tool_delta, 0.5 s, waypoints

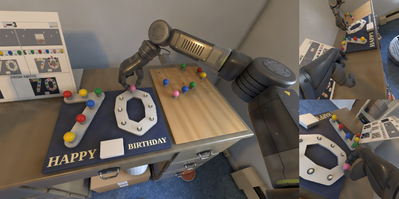R -47 350 377, 0 100 0, -97 0 -24, 19, tips 15 27 124, 24 62 126, 6 61 125, -10 43 56, -22 42 51. L -408 259 118, 0 100 0, -74 0 -68, 32, tips 16 -15 108, 16 -79 109, 6 -44 74, -10 -40 66, -21 -39 59. Base. Head -15 33. Camera 411, 6 75 66, 100 -8 0

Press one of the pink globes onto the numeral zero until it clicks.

R500501500500500500506t500497500i500504500m500504500r500499500l500500500 L501500500500500500501t500500501i500499500m500500500r500500500l500500500 B500500500 E500500
